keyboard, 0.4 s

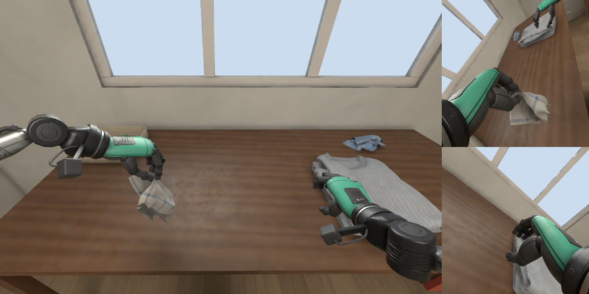R 273 402 319, 1 86 51, 0 -51 86, 44, tips 15 17 124, 21 76 125, 4 76 125, -13 77 121, -27 79 109. L -172 333 330, 14 98 10, -83 17 -52, 0, tips 15 -41 123, 21 -55 125, 5 -53 124, -13 -49 122, -28 -51 109. Base. Head 0 32. Camera 1368, 0 59 81, 100 0 0

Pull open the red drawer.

B -5 -46 -2.5
